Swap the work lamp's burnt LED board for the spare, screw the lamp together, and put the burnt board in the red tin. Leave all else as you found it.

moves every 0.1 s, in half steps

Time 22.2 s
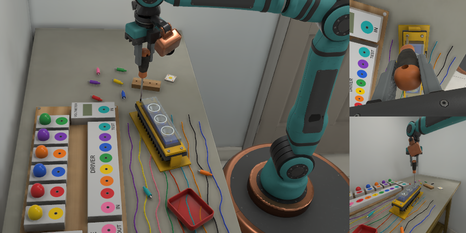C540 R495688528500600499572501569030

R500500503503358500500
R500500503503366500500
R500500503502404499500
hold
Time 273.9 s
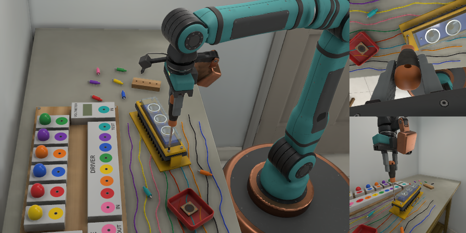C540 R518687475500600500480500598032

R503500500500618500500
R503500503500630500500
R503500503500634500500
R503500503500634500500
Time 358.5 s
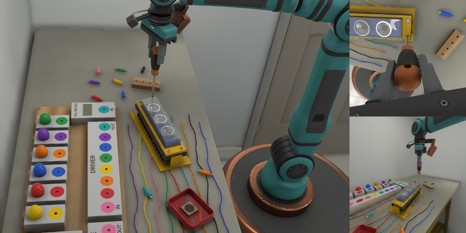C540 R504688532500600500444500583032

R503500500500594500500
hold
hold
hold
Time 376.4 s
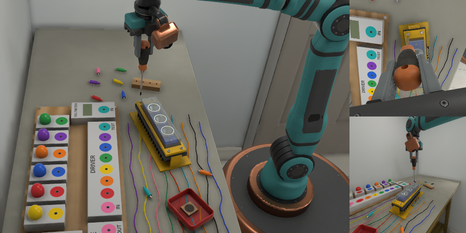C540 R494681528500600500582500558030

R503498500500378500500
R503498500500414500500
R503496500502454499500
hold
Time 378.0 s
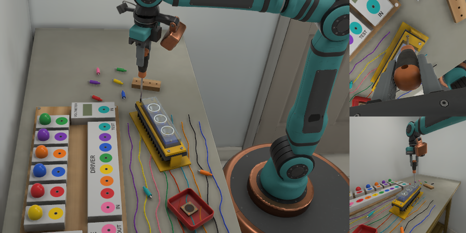C540 R494688528500600500537500593030

R503500500500562500500
R501500502500592500500
R501500502498612501500
R503500500500620500500
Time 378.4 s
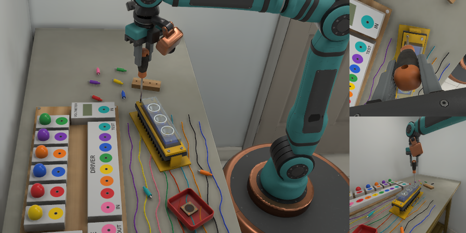C540 R494688528500600500575500566030

R503500500500622500500
R503500500500622500500
R503500500498624501500
R503500500500624503500
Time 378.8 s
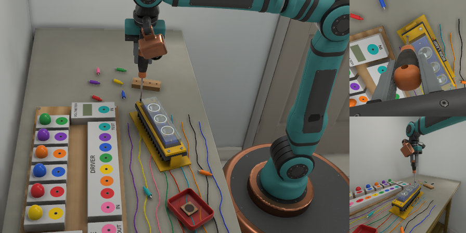C540 R494688528501600500599499510030

R504500499501624502500
R503500500501622502500
R502500499500622500500
R503500500498616501500
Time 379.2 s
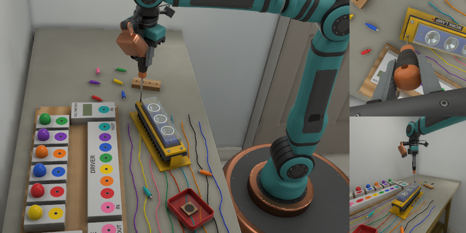C540 R495688528500600500576500435030

R502500499500582500500
R503500500501544502500
hold
hold
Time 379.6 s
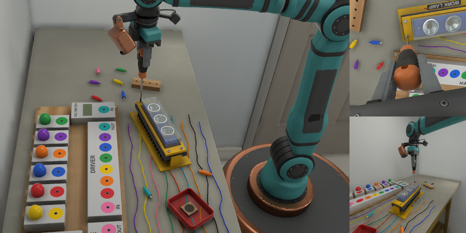C540 R495688528500600500548500412030

hold
hold
R503500500500546500500
R503500500500584500500
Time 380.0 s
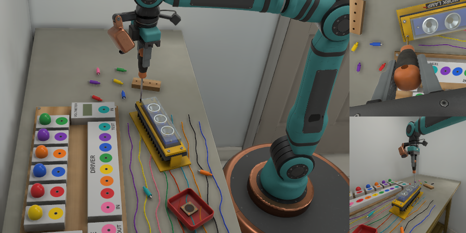C540 R495688528500600500537500407030

R503500500500582500500
R503500500500548500500
hold
hold
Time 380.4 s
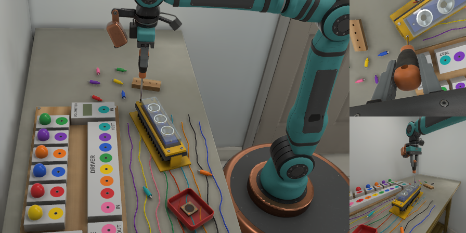C540 R495688528500600500508500400030

hold
hold
R503500500500546500500
R502500499500584500500
R502500499500582500500
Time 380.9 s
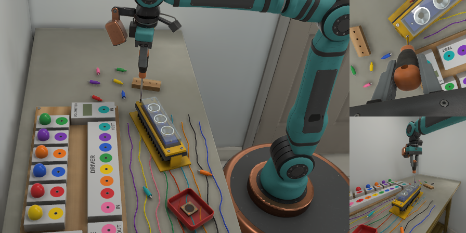C540 R495688528500600500488500401030

R502500499500548500500
hold
hold
hold
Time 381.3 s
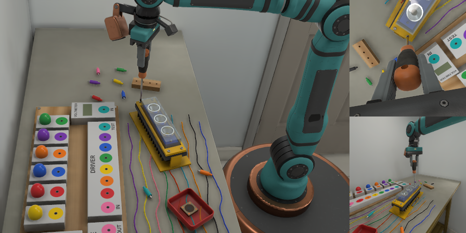C540 R495688528500600500467500406030

hold
R503500500500546500500
R502500499500584500500
R502500499500582500500
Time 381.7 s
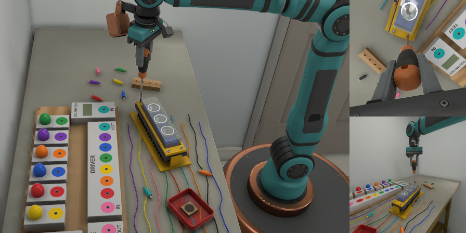C540 R495688528500600500442500418030

R502500499500548500500
hold
hold
hold
hold
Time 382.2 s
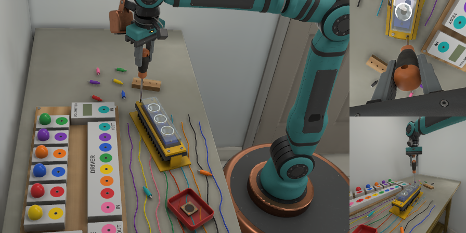C540 R495688527500600500432500427030

R501500502500546500500
R501500502500586500500
R501500502500584500500
R503500500500550500500
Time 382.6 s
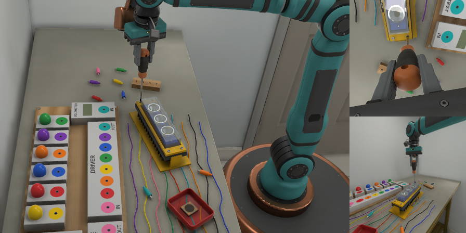C540 R495688527500600500412500453030

hold
hold
hold
R500474500500504500507
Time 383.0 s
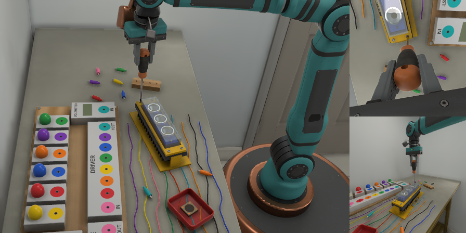C540 R495688527500600500409500460030

R498448501500506500500
R481420506499508498500
R459418514497508500507
R422446523496508498500
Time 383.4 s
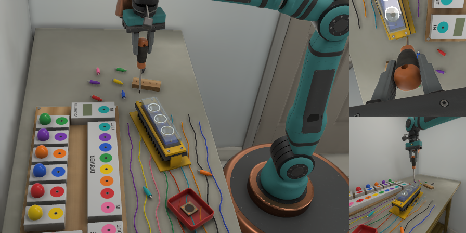C540 R492678528500600499407500463031

R393472529493510498500
R375492536493510498500
R370500539493510498500
R370502539493510498500
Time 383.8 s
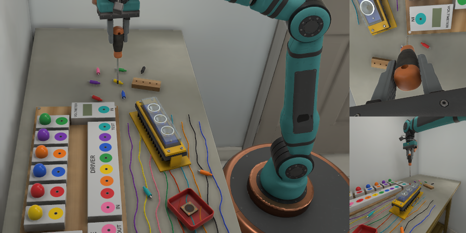C540 R472675533502600496405500469031

R370502539493510498500
R368502537493510498500
R370504536493510498500
R374516535493512498500
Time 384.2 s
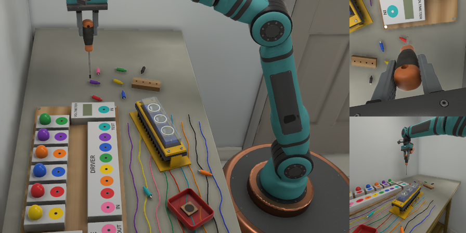C540 R450676540503600491403500474031

R385534536492514499500
R413568530492516499500
R446596526492516499500
R478610517492516499500
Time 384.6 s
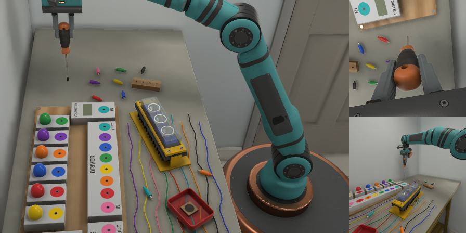C540 R433686545503599486402501483031

R494606511493514501500
R501584504496510501500
R502560506
R501538528498502501500
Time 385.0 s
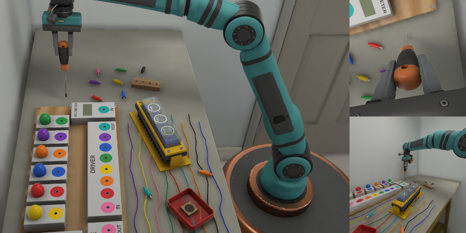C540 R432702547502598483401500489031

R497528555
R494532585497502500500
R491548600496500498500
R491564603496500498500
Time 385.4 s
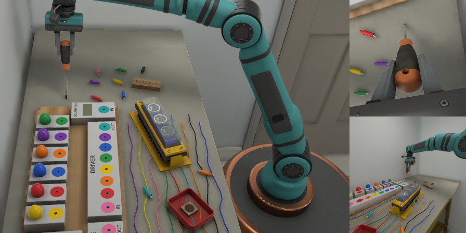C540 R431708559502598481401500490031

R493574599
R495584589497500500500
R496594578497500500500
R496598559496500501500
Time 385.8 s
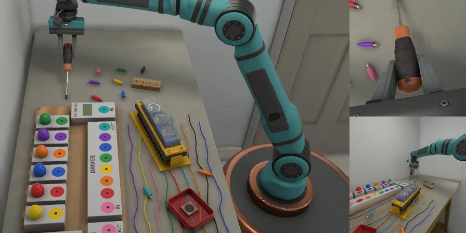C540 R429722574503598478401500490031

R498592544
R501572526498500501500
R502552514
R501538507500500500500
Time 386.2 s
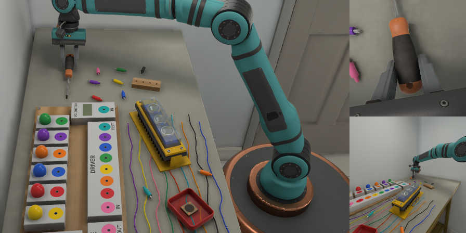C540 R429735580502597476401500490031

R501530502500500500515
R501520502
hold
hold
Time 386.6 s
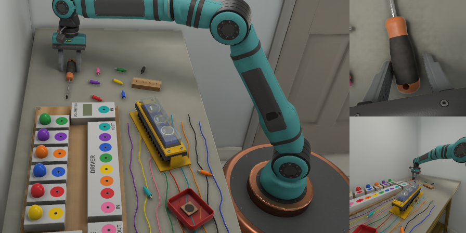C540 R429740581503597476401500490046

hold
hold
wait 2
R502496496
hold
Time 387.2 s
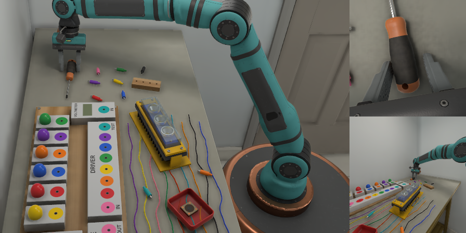C540 R428740581502597476401500490046

hold
hold
hold
R503470500506500500500
R501440502511500501500
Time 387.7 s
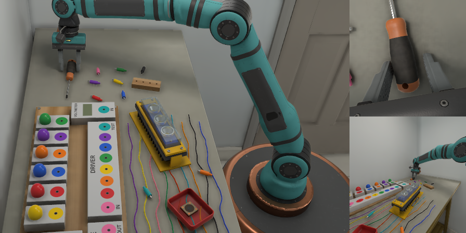C540 R428739581503597477401500490046

R501402502518500503500
R503382503523500502500
R502370506525500502500
R502368506527500503500
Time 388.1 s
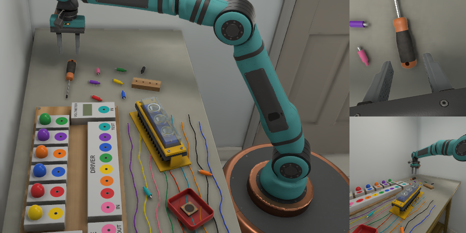C540 R428719582501599490401500490046

R501386504524500503500
R501412502518500503500
R501448502
R503474500
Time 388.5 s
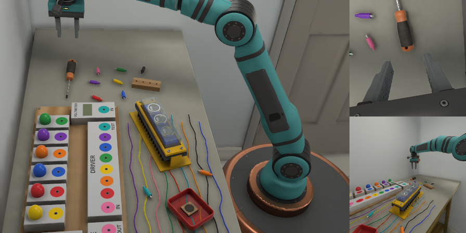C540 R428706582500600500401500490046

hold
hold
hold
hold
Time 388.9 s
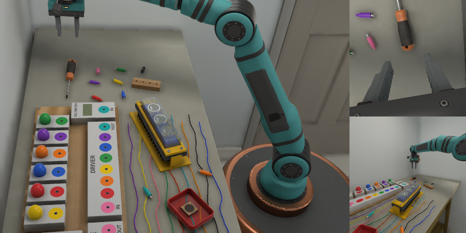C540 R428705582500600500401500490046

hold
hold
hold
hold
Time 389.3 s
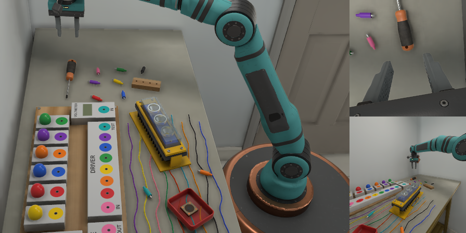C540 R428705582500600500401500490046

done
